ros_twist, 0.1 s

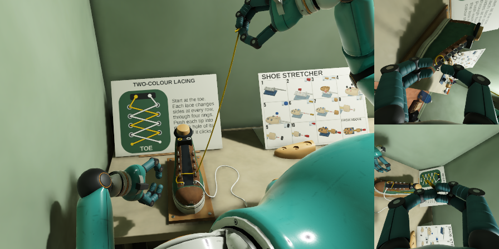R 454 -138 500, 82 40 -41, 55 -33 77, 0, tips 0 -8 129, 12 6 130, -12 3 130. L 523 71 108, 37 -78 -50, 28 -42 86, 13, tips 0 16 129, 12 -15 130, -12 -14 131. Base. Camera -125 320 613, 79 -42 -44, -49 -87 -5

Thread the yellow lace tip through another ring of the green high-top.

right_twist: {linear: {x: 0.035, y: 0.035, z: -0.169}, angular: {x: 0.43, y: 0.62, z: -0.62}}
right_gripper: {position: 0.000}
right_thumb: {thumb_x: 0.000, thumb_y: 0.000, thumb_z: 0.000}
right_index: {index_x: 0.000, index_y: 0.000, index_z: 0.000}
right_middle: {middle_x: 0.000, middle_y: 0.000, middle_z: 0.000}
left_twist: {linear: {x: 0.000, y: 0.000, z: 0.000}, angular: {x: 0.00, y: 0.00, z: 0.00}}
left_gripper: {position: 0.013}
left_thumb: {thumb_x: 0.000, thumb_y: 0.000, thumb_z: 0.000}
left_index: {index_x: 0.000, index_y: 0.000, index_z: 0.000}
left_middle: {middle_x: 0.000, middle_y: 0.000, middle_z: 0.000}
cmd_vel: {linear: {x: 0.000, y: 0.000}, angular: {z: 0.00}}
